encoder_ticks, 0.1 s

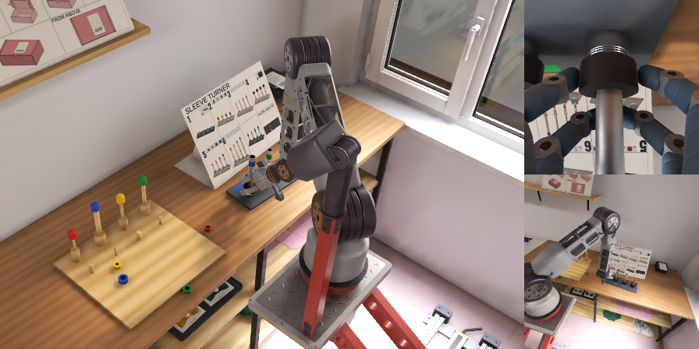R joints 37 55 129 -29 -49 -94, 729 -242 64, 70 -6 -71, 8 100 0, 45, tips 18 -32 146, 18 29 146, -18 7 140, -18 -7 141. Torso joints 474. Base. Camera -216 962 1425, 45 -61 -65, -77 -64 6
2466,2679,3521,1713,1493,982,45,18,-32,146,18,29,146,-18,7,140,-18,-7,141,474,0,0,2048

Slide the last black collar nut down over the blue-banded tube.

2466,2679,3521,1712,1492,983,55,18,-37,146,18,35,146,-18,20,143,-18,-19,144,474,0,0,2048
